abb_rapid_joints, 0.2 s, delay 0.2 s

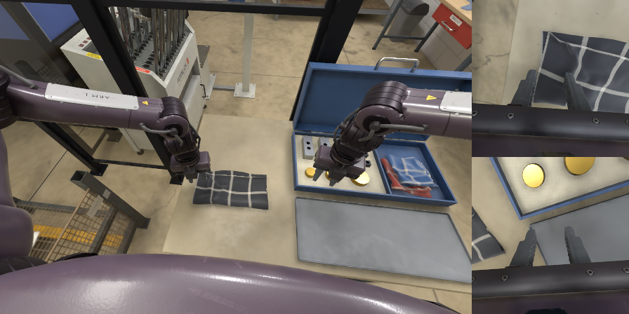R joints 113 48 -126 114 -66 6 -14, 433 -222 124, 0 0 -100, -23 -97 -1, 38. L joints 99 42 -123 110 -59 -3 -12, 426 176 53, 1 -4 -100, 22 -97 4, 38. Torso joints 768. Base. Head 7 56. Camera 127 9 647, 56 7 -83, 12 -99 0
T_ROB_R: MoveAbsJ [112.6,48.0,-126.3,114.1,-66.2,5.8,-14.2], vmax, fine, tool0;
T_ROB_R: g_MoveTo 38.4;
T_ROB_L: MoveAbsJ [98.7,41.8,-123.4,109.7,-59.2,-2.5,-11.8], vmax, fine, tool0;
T_ROB_L: g_MoveTo 37.6;
Set_torso [768.1];
Set_base [0.0,0.0,0.0];
Set_head [6.9,55.5];

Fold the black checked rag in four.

T_ROB_R: MoveAbsJ [115.9,53.7,-129.1,116.2,-67.2,5.9,-29.7], vmax, fine, tool0;
T_ROB_L: MoveAbsJ [99.0,42.6,-124.5,110.4,-57.7,-2.1,-21.8], vmax, fine, tool0;
Set_base [0.0,0.1,0.0];
